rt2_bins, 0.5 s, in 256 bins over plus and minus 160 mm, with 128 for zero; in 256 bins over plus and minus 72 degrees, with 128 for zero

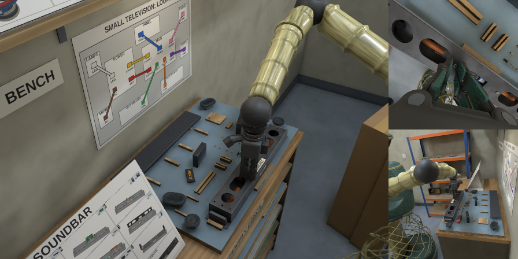R 614 -90 89, 0 0 -100, -7 -100 0, 15. Base. Camera 631 727 897, 15 -77 -62, -98 -18 -1

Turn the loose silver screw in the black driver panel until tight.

0 131 120 128 128 128 226 221 128 128 128
